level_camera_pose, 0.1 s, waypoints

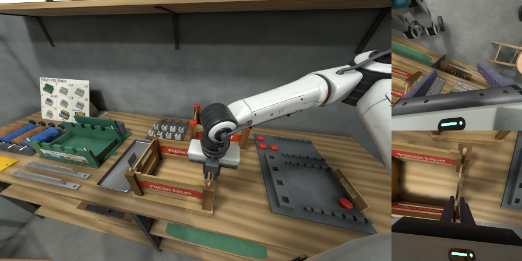R 52 399 269, 3 98 19, 98 1 -20, 19. L -463 228 77, 0 100 0, -94 0 -34, 128. Base. Camera 526, 0 60 80, 100 0 0
R513600317503598519598501480019 L384557269500600500406500466128 B500500500

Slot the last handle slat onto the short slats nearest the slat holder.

R516595317504598519598500478019
